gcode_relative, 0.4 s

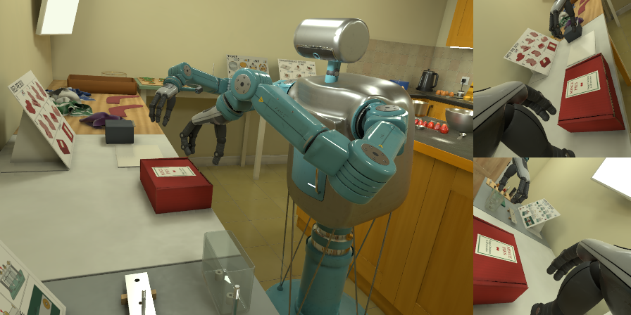R 586 -243 179, 23 30 -93, 55 74 38, 50, tips 15 15 124, 21 79 126, 4 79 125. L 543 124 183, 6 -6 -100, -61 78 -8, 60, tips 15 -9 124, 21 -85 126, 4 -84 125. Base. Camera 784 923 458, -36 -88 -31, -93 35 10

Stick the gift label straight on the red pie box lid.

T1 G91 G1 X0.0 Y0.0 Z0.0 A0.0 B0.0 C0.0 S50.0
T2 G91 G1 X-0.4 Y4.9 Z2.1 A-0.4 B0.1 C0.2 S59.8
